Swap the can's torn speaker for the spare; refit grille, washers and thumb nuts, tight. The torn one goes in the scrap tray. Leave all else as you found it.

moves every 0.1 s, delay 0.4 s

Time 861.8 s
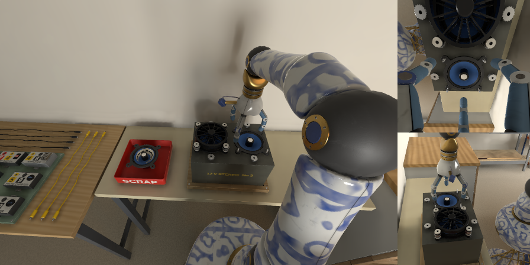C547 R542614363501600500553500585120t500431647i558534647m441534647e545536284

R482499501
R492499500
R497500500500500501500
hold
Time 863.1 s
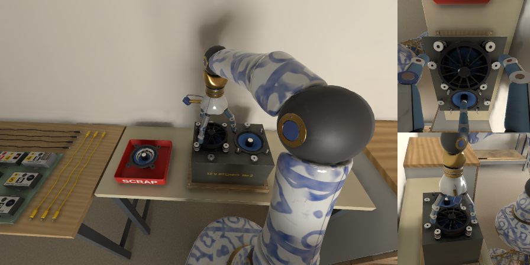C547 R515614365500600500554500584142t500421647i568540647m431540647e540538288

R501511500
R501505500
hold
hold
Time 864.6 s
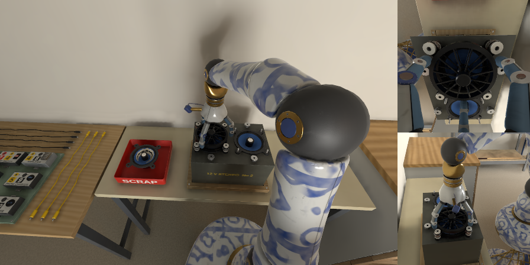C547 R516623365500600500555499583129t500427647i562536647m437536647e540538290

Rm503498500
Rt500505500i496498501m502499500
R500499500t500512501i487493502m511494501
R500497500t500519502i478488502m520489501
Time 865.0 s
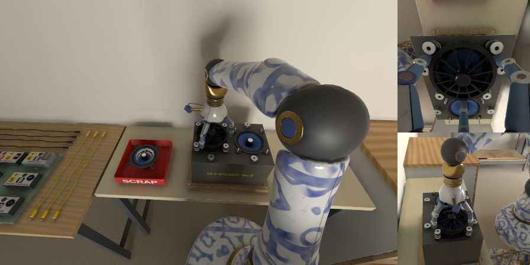C547 R516623365500600500555500583128t500425647i563536647m441534647e540538290

R502493500t500520502i475485502m525485501
R504490499
R508488499
R512488499
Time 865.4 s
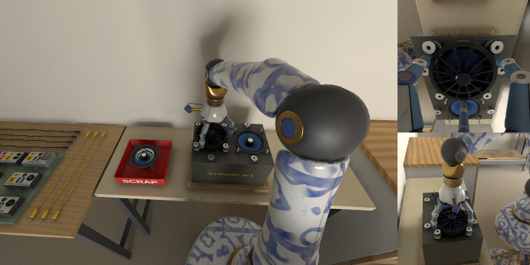C547 R516623365500600500555500583126t500426647i563536647m442534647e540538290

R518491499i476486502
R522494499
R527497499499499500500
R530499499
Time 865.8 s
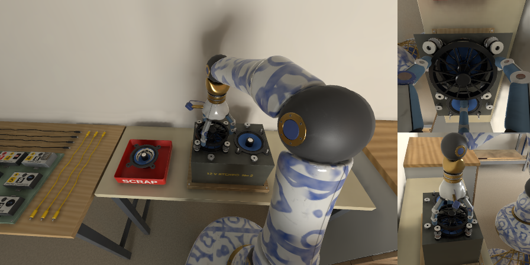C547 R517619365500600500555499583123t500428647i561535647m443533647e540538288

R532499499500500500500
R532499498
R533499498
R533500499
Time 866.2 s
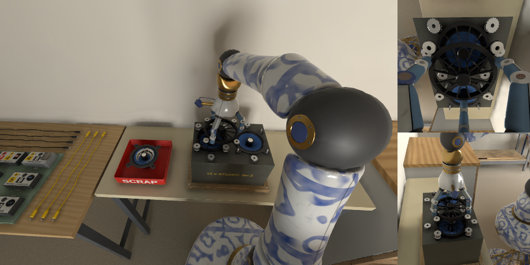C547 R525617364500600500555500583123t500428647i561536647m443533647e542537286

R530500499
R526500499
R521500499
R518500499
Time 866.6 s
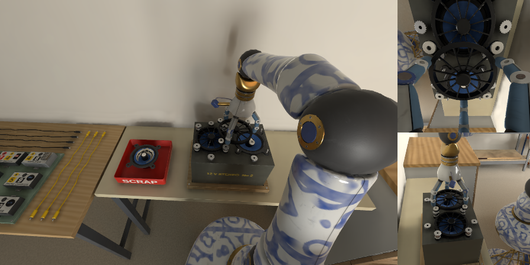C547 R540616364500600500555500584123t500428647i561536647m443533647e545536284

R513499499
R507499500
R503499500
hold
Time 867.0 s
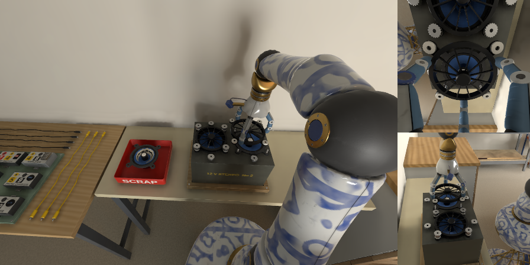C547 R551617363500600500555500584123t500428647i561536647m443533647e547536284

hold
R500500500
hold
hold
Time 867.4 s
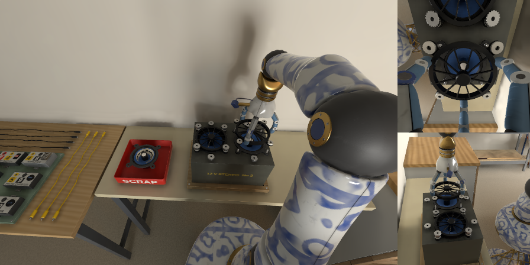C547 R555616363500600500555500584123t500428647i561536647m443533647e548536284

R500501500
R500504500
R501508500i475487502m524486500
R501511500500499500500
R501513499
R500512500
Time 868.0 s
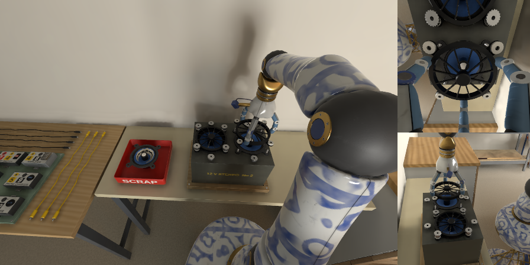C547 R555617363500600500555500584123t500428647i561536647m443533647e548536284

R500509500
R500506500
R501504500
R500504500
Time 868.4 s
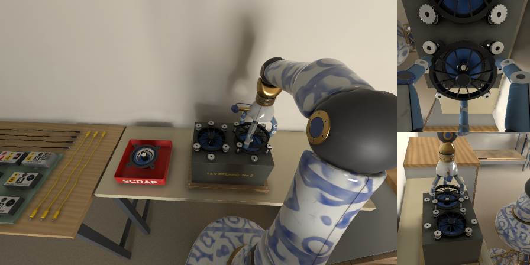C547 R555622363500600500554500584123t500428647i560536647m443533647e548537285

R500504500
R500504500
hold
hold
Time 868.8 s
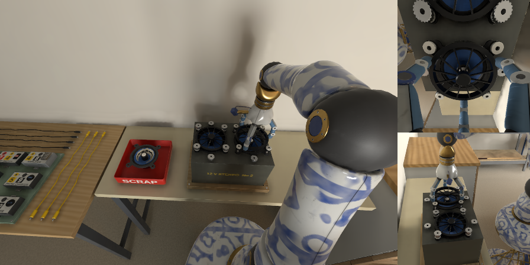C547 R556625363500600500554500584123t500428647i560536647m443533647e548537286

hold
R500500500
R500501500
R500502500
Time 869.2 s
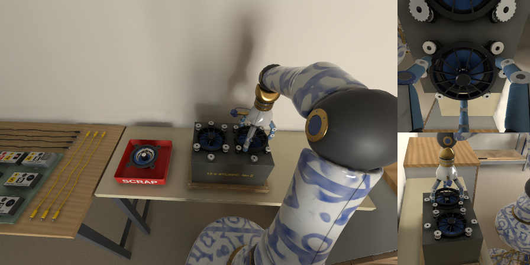C547 R556626363500600500554500584123t500428647i560536647m443533647e549537286

R500503499
R500503499
R500504500
R500504500
R500504500
R500503500
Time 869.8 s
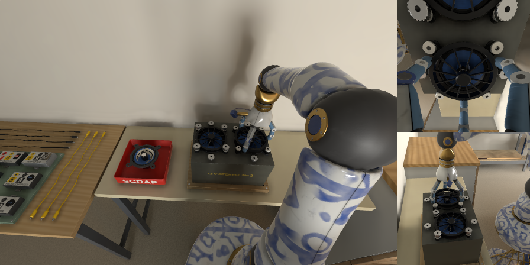C547 R556627363500600500554500584123t500428647i560536647m443533647e549537286

R500502500
hold
R500501500500500500500t499519502m524487500
hold
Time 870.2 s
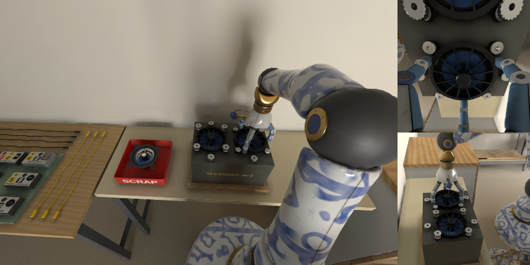C547 R556629363500600500554500584123t500428647i560536647m443533647e549538287

hold
Rt499509501i488493502m512493501
Rt500499500i500500501m500499500
Ri501500500m499500500
R500500500500499500500t500499500i501501500m499501500
R500497500t500499500i501501500m499501500
R500493500t500498500i502501500m498501500
R500491500t500495500i506503500m492504500
R500491500t500496500i504502500
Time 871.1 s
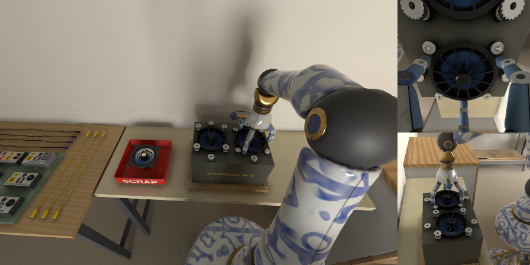C547 R556629363500600500554500584126t500426646i562537647m441534647e549538287

Rt500498500i502500500
Ri500499500
Rt500501500
hold
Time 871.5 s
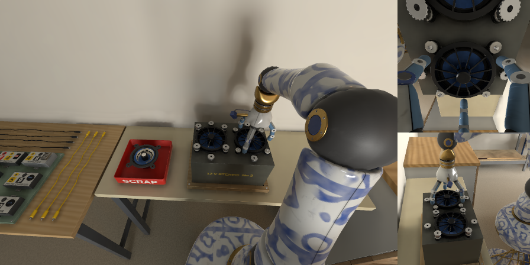C547 R555627363500600500553500585133t500423646i565539647m438536647e548537286

R500499500t500504500i498499500m502499500
R500494500t500510500i493496500m507496500
R500489500500499500500t500512500i490494500m510494500
R496489502500495500500t500510500i491494500m510494500
R491491506500488500500t500506500i491495500m509494500
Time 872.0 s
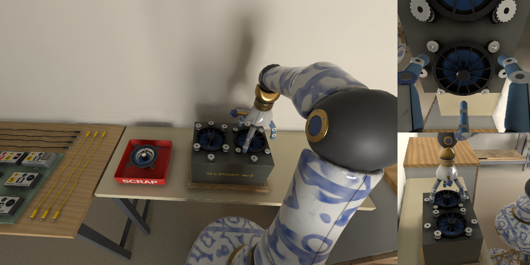C547 R555626363500600500553500585139t500422646i567539647m433539647e548537286

R480495512500474500500t500504500i491494500m510494500
R469498518500461500500t500504500i490495500m510495500e503506516
R459500525500453500500t500506500i490495500m510495500
R452500530500450500500t500508500i490495500m510494500
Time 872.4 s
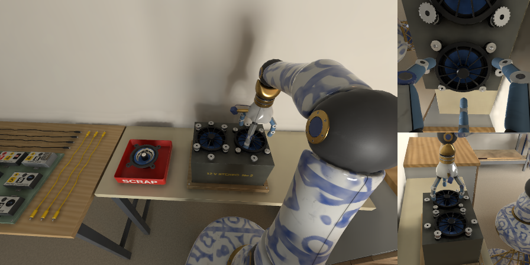C547 R554622364500600500549500587114t500435646i557533647m443533647e548537285

R448500532500448500500t500509500i490494500m510494500
R449500531500449500500t500508500i490494500m510494500
R458500526500453500500t500508500i490494500m510494500
R467501520501459501500t500508500i489494500m511494500
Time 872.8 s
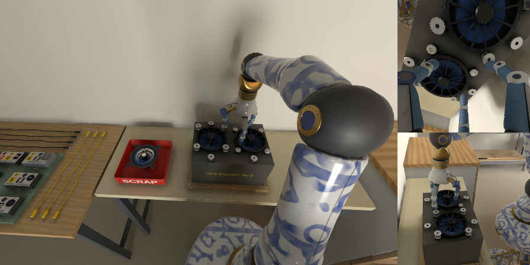C547 R540621372500600500493500600093t500441647i545527647m455526647e549539292

R479501512501472501500t500511500i489493500m511494500
R489502506501485501500t500512500i489493500m510494500
R496502502501494500500t500512500i495497500m505497500
Rt500512500i496497500m504497500
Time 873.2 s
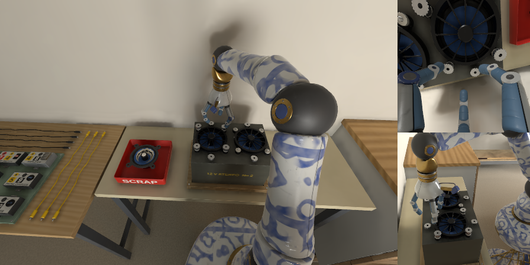C547 R521621384501600499429501570068t500452647i534520647m467519647e546548307

R500500500500500500500t500509500i498499499m501499499
Rt500503499i492495497m508496497
Rt500502500i499500500m501500500
Rt500502500i499499500m501499500
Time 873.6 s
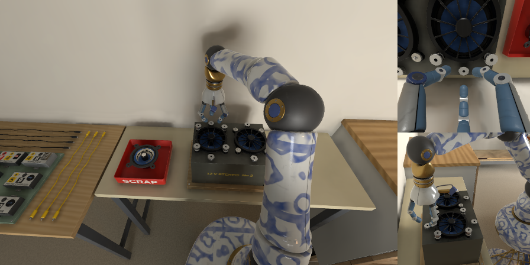C547 R516622387500600500416500554043t500466647i523513647m477514647e545551311

Rt500508498i493496497m506496497
Rt500501500i501501500m499501500
Rt500501501i503502501
R500503500i505503502
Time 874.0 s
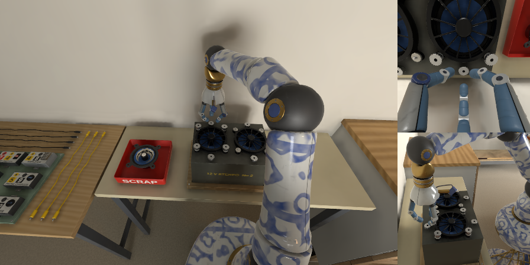C547 R516622387500600500416500554032t500472646i519511646m481511646e545551311

R500507500
R500514501m499500501
R501518501
R500516500
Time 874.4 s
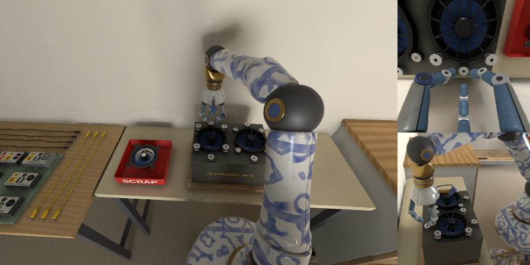C547 R516622387500600500416500554031t500475647i520511646m481512646e545551311

R500510500
R500505500
hold
hold
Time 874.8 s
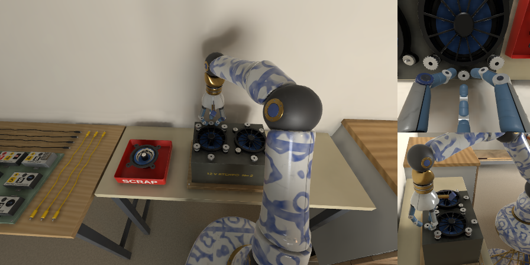C547 R516628387500600500416500554032t500475647i521512646m479512647e545552312

hold
Rt500506500i496498500m505497500
hold
Rt500506500i496498500m505497500
Rt500506500i496498500m505497500
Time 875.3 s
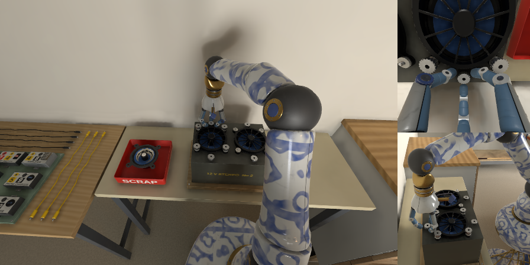C547 R516630387500600500416500554032t500475647i521512646m479512647e545552313

Rt500504500i496497500m505497500
R500499500500499500500t500503498i497498498m504498498
R500499500t500507496i492495495m509495495
R500498500t500511494i487492492m513492491
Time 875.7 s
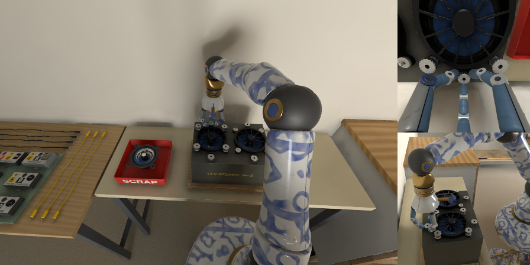C547 R516630387500600500416500554022t500481647i517510647m483510647e545552313

R500493500t500512495i486492493m514492492
R500486499t500511495
R501478499500499500500m513492493
R502473499500495500500
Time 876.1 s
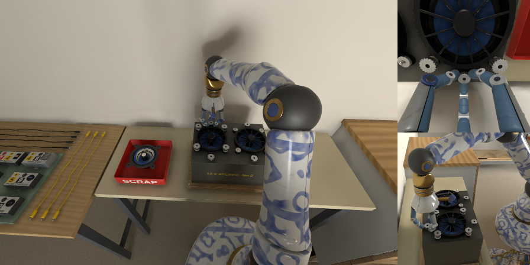C547 R516630387500600500415500553020t500483647i517510646m485509647e545552313

R507478498500483500500
R513487495500470500500
R521494492500457500500e519496492
R528497489500447500500
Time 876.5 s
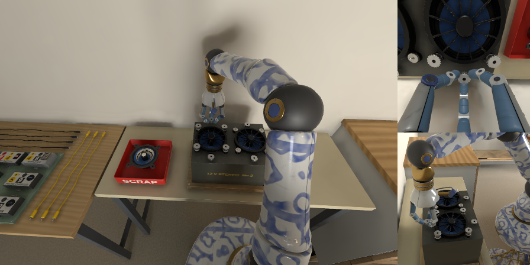C547 R517623387500600500415500552019t500483647i516509646m485509646e545551311

R534499487500443500500
R536500485500442499500
R533500486500443499500
R527500489500446500500
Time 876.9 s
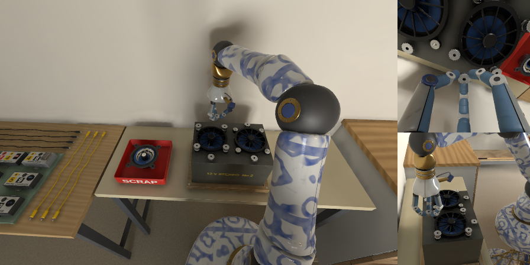C547 R523618385500600500400500505019t500483647i516509646m485509646e549549309

R519500493500459500500
R511500496500473500500
R504500498499486499500
R502500499
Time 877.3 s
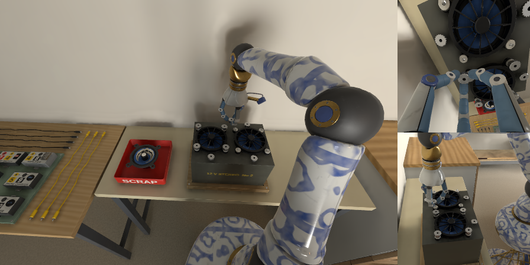C547 R537618379500600500429500430019t500483647i516509646m485509646e559546302

hold
hold
hold
R500506501
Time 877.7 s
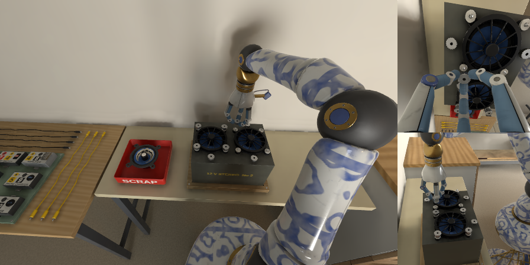C547 R541618377500600500458500409019t500483647i516509646m485509646e563546299

R500512501
R500514501
R500513500501500501500
R500509500
R500506500500500500500
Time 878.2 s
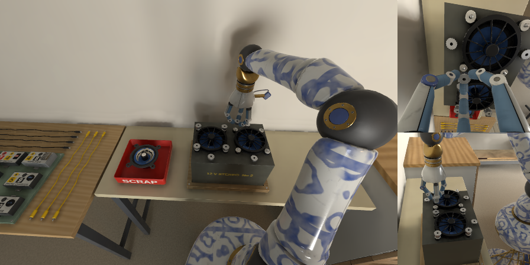C547 R542619377501600499457500410019t500483647i516509646m485509646e563547300

R500504501500501500500
R500503500500503500500
R500501500500511500500
R500501500500521500500
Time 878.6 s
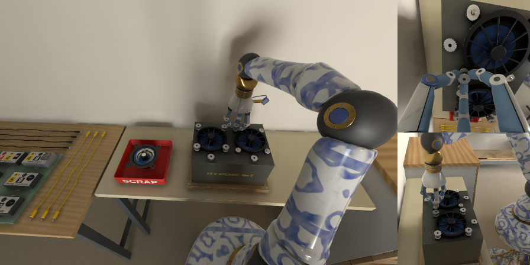C547 R541624377500600500457500409019t500483647i516509646m485509646e564547301

R500501500500537500500e494498499
R500501500500550500500
R500500500500556500500
R500500500500557500500
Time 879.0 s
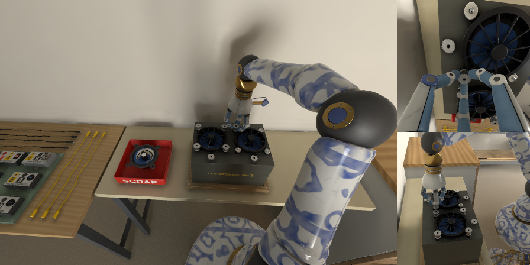C547 R541625378500600500454500411019t500484646i516509646m485509646e564547301

R500501500500557500500
R499500500500557500500
R499500500500558500500i486494493m512491493
R499500501500558501500
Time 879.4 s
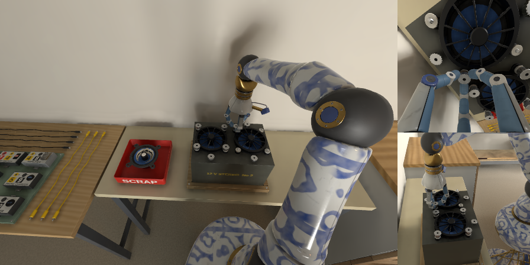C547 R542625378500600500408500460019t500483646i516509646m486509646e560546300

R499500501500557501500
R500500501500557500500
R499500501500557500500
R499500501500557500500
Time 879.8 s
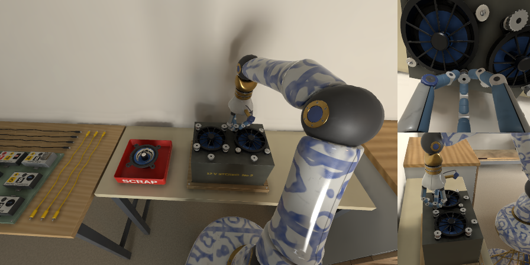C547 R542625377501600500409500541019t500483647i516509646m485509646e555544299

R500500501500557501500
R500500501500558500500
R500500501500557500500
R500500501500557500500e496499500
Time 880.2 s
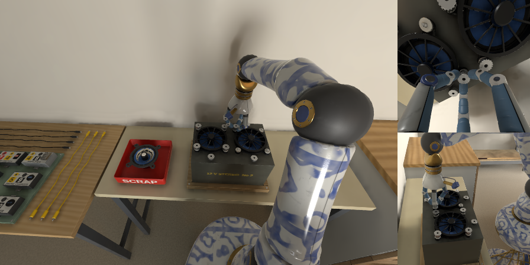C547 R542625378500600500470500595019t500482647i516509646m485508646e551543299

R500499501500557500500
R500500501500558500500
R499499501501557500500
R500499501501557500500i489493494m514494493
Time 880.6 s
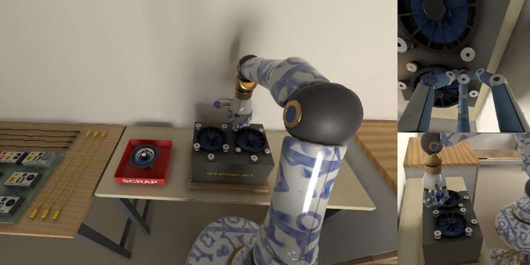C547 R542625377500600499550500586019t500482647i515509646m484508646e547543299

R500500501500557500500
R500499501500557500500
R500499501500557500500
R500499501500556500500
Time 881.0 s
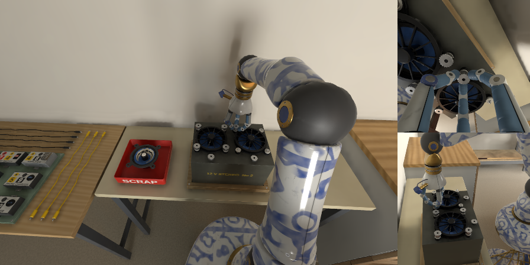C547 R542626377500600500598500520019t500483647i515509646m484508646e544543299

R501499501500551500500
R501499501500542500500
R501499501500525500500i487493494m513491493
hold
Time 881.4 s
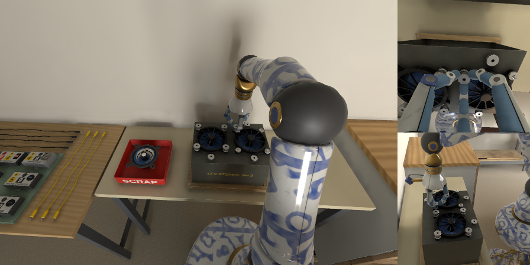C547 R542626377500600500581500441019t500483647i515509646m485509646e541542299

hold
hold
R500499500t500505498i494496497m507495497
R501498500500498500500t500501500i500499500m501500500
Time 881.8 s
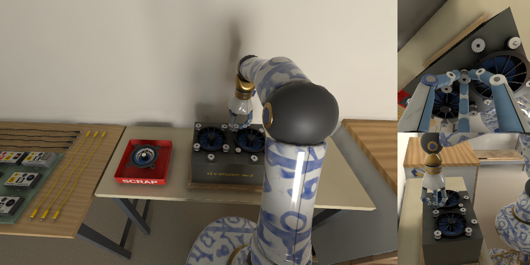C547 R542626378500600500534500406019t500484646i516510646m485509646e539543299

R501497500500490500500t500499500i501500500m499501500
R501497500500479500500t500499500i501501500
R501498499500463499500t500498499i502501499m499501499
R500499499500450499500t500497499i503501499m498501499
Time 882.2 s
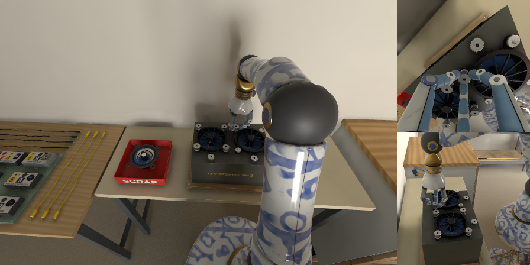C547 R542625377500600500534500406020t500483647i516510646m484509647e539543299

R500500500500444500500t500497499i502501500m498502499
R500500500500443500500m498501500
R500500500500442500500t500498500
R500500500500442500500i501500500e511500500
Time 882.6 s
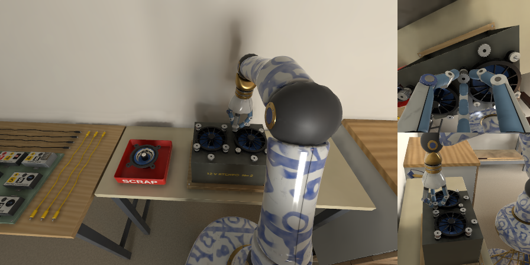C547 R542625377500600500568500426024t500481647i517511646m482511647e540542298

R500500500500442500500
R500500500500442500500
R499500499500442500500
R500500500500443500500
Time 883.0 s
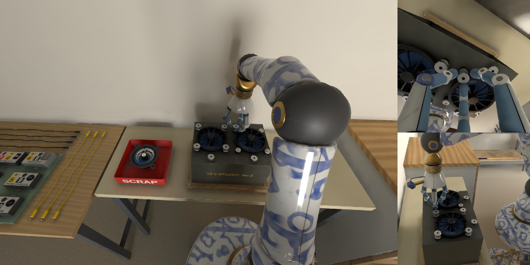C547 R542625377501600500600499501029t500478646i519512646m480512647e543542298

R501499500500443500500
R500500500500442500500
R500500500500442500500
R500500500500442500500
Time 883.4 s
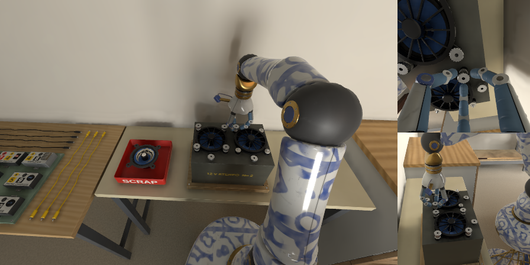C547 R542625377500600500566500575030t500477646i520512646m480512647e546542298

R500499500500443500500
R500499499500443500500e511503501
R500500500500442499500
R501500500500442499500
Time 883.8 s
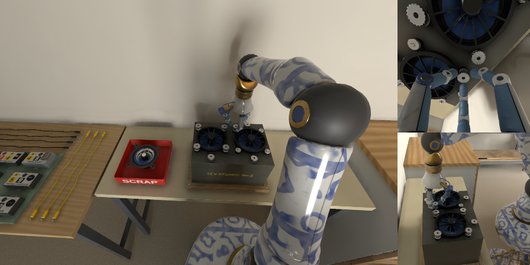C547 R542625377500600500488500599030t500477646i520512646m480512647e549543298

R500500500500442500500
R500500500500443500500
R500500500500443500500
R500500500500442500500
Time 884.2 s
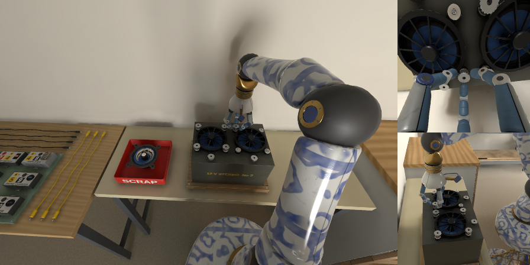C547 R542624377500600500418500557030t500477646i520512646m480512647e553544299

R500500500500442500500e515505503
R500500500500444500500
R500500500500450500500
R500499500500458500500
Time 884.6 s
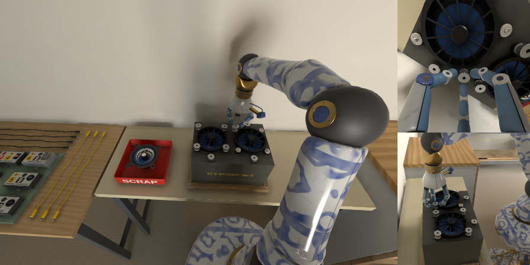C547 R542625377500600500403500476030t500477646i520512646m480512647e558545299

R500499500500475500500
R500500500
hold
hold
